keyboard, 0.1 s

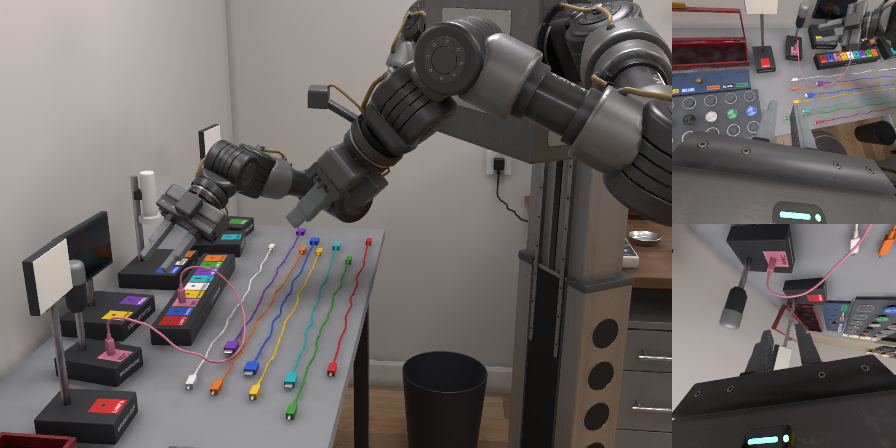R -299 429 1157, -54 60 -59, 84 40 -36, 32. L -45 277 905, -62 71 34, 47 0 88, 20. Base. Camera 625, 0 31 95, 100 2 0

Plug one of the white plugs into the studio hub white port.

R> d3 f3 s6 i3 q7 j6
